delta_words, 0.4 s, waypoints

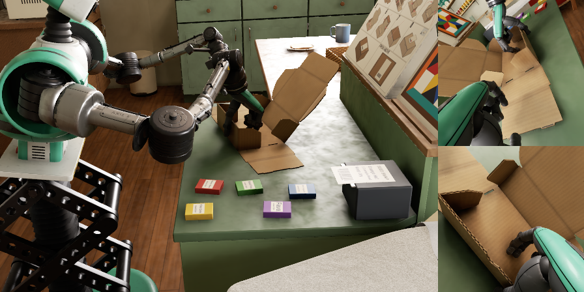R 29 542 1267, -27 95 -15, 81 31 50, 55, tips 16 6 124, 22 75 124, 6 77 124, -10 41 65, -21 40 58. L 9 534 1544, 7 99 -12, -45 14 88, 30, tips 16 -15 107, 16 -78 107, 6 -43 75, -10 -40 66, -21 -39 60. Base. Camera 567, -2 42 91, 100 5 0

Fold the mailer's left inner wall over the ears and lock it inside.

R left 2 down 12 near 1 tipnear 1 tipleft 2 open 1t500504500i501504501m500504501r500500500l500500500 L right 3 down 8 cw 1 open 1t499500500i500499500m500500499r500500499l500500500
